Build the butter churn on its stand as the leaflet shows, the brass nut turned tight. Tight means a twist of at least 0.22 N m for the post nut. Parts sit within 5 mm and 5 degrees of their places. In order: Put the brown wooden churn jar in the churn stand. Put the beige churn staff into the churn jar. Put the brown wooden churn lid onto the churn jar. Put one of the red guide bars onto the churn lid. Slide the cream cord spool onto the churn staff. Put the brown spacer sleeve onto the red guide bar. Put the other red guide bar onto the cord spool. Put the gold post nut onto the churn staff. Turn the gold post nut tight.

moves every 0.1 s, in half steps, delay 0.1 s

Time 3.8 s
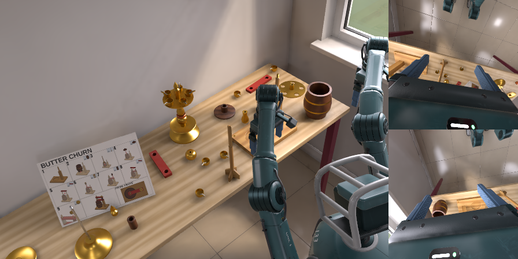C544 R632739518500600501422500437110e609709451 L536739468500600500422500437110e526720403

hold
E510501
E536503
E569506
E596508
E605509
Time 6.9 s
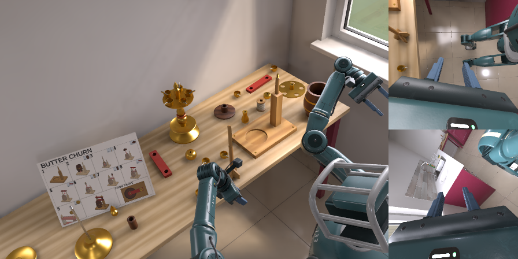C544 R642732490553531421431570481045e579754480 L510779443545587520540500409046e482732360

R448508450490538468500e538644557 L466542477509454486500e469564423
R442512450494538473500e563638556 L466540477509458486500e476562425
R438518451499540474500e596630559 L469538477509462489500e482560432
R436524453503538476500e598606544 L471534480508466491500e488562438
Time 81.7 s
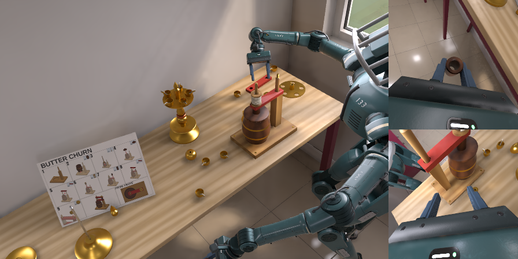C544 R551785617504571430400501496064e622759649 L473822404429571497495500600032e582757412

hold
hold
L510476516500504500500
L522456536500508500500
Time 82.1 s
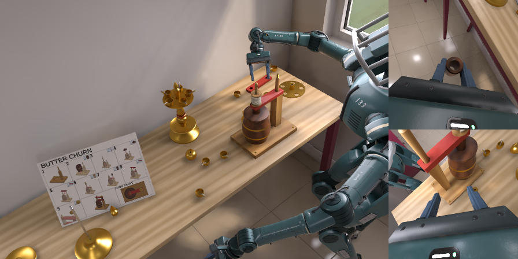C544 R550785617504571430400501496064e622759649 L473822404430571497495500600032e582757412

L543444562500514500500
L560450585502520500500
L568454600502524500500
L568458603502526498500
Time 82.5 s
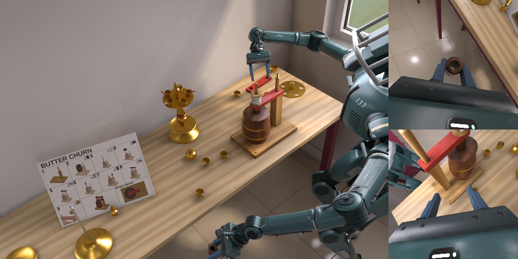C544 R550785617504571430400501496064e622759649 L481813416429571503504500600032e589748405

L568458603500530498500
L568458603500532500500
L569458605502534500500e531490483
L567458606502534500500e522488489
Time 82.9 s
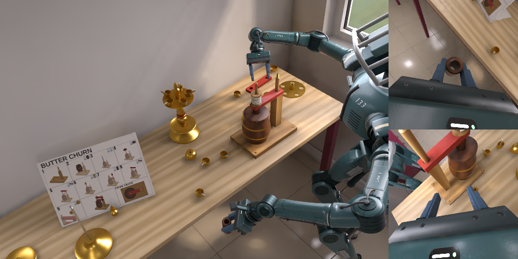C544 R550785617504571430400501496064e622760649 L495804437431571517524500597032e599745398

L565458608500536500500e517486492
L565458608500536500500
L563458609502538498500
L562458609502538498500
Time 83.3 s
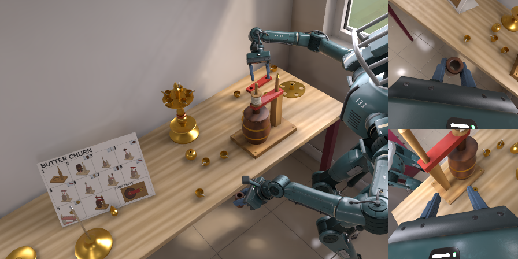C544 R550785617504571430400501496064e622760649 L509795458437571533547501588032e603743396

L560458612500538500500
L562460611500538500500
L560460610502540500500e470476521
L560460610502540500500e463470529
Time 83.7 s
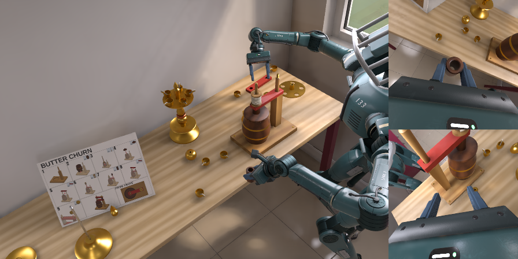C544 R550785617504571430400501496064e622760649 L522786481449571548569500573032e600740398

L558460610500540500500
L558460610500538500500
L558460610500538500500
L556462610502538500500e449470555
